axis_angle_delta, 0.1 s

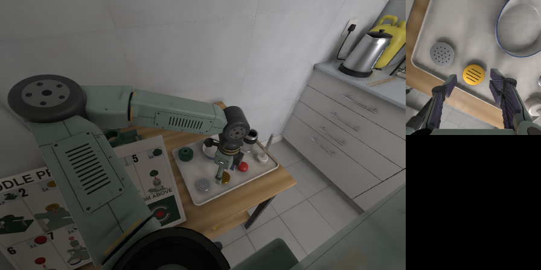R 463 -241 49, -1 1 -100, 50 -87 -1, 68. Base. Head -26 47. Camera 228 -36 575, 61 -31 -73, -45 -90 0

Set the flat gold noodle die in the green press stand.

position: 0.0 0.0 -1.1; rotation: -0.01 -0.85 -0.53 0.1
head: 0.2 -0.1
